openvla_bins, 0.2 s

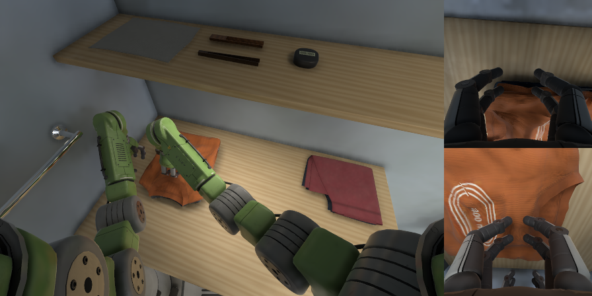R -197 86 785, -6 53 84, -26 81 -53, 17, tips 18 -17 147, 18 17 147, -18 17 147, -18 -17 147. L -381 63 815, -6 56 83, 26 -79 56, 52, tips 19 34 146, 18 -34 147, -18 -33 147, -18 34 147. Base. Head 0 54. Camera 795, 0 -58 -81

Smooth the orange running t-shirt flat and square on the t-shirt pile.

127 132 133 128 128 128 35 128 128 128 128 128 128 128 128 128 128 128 128 127 133 134 128 128 128 105 128 128 128 128 128 128 128 128 128 128 128 128 128 128 128 128 128
